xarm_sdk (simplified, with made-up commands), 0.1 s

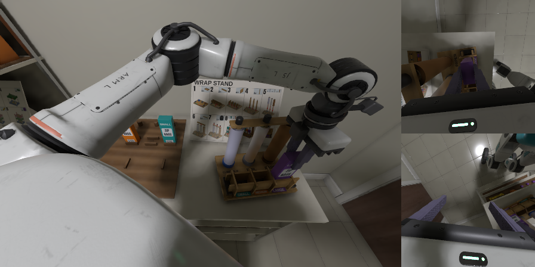R 340 -390 311, 0 0 -100, 0 100 0, 128. L 496 -62 167, 9 -11 -99, -76 -65 0, 30. Base. Head 34 45. Camera 137 46 525, 59 39 -71, 56 -83 0
right.set_servo_cartesian([340.1, -390.0, 311.4, 180.0, 0.0, -180.0])
right.set_gripper_position(850)
left.set_servo_cartesian([496.1, -61.8, 167.4, 179.9, -8.3, -49.8])
left.set_gripper_position(201)
base.move(0.0, 0.0, 0.0)
head.move(34.0, 45.0)

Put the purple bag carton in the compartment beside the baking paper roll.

right.set_servo_cartesian([340.1, -390.1, 311.4, 180.0, 0.0, -180.0])
left.set_servo_cartesian([495.6, -62.1, 157.7, 179.9, -8.3, -49.8])
left.set_gripper_position(187)
base.move(-0.1, 0.0, 0.0)
